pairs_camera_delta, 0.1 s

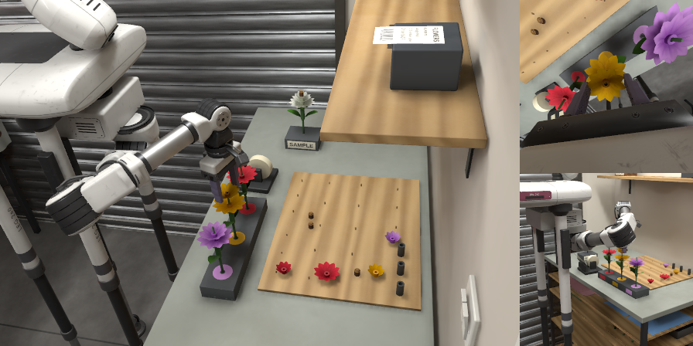R -84 44 1269, 10 79 60, -55 55 -63, 60. Base. Camera 997, -10 -80 -60

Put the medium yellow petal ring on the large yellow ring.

position x=+1 y=+5 z=+3 grip=-2 | base forward=+0 left=+0 turn_left=+0.0
